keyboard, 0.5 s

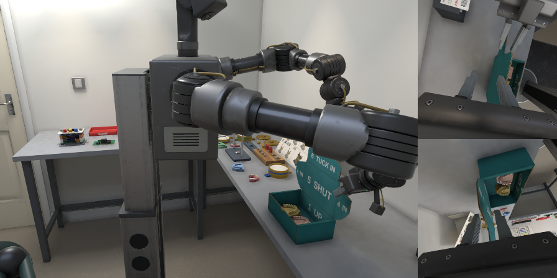R 417 440 792, -16 71 69, -97 0 -23, 29. L 440 344 899, 9 94 -33, -97 0 -24, 40. Base. Camera 624, 0 32 95, 100 0 0

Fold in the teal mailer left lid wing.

R> a5 f24 w25 x29
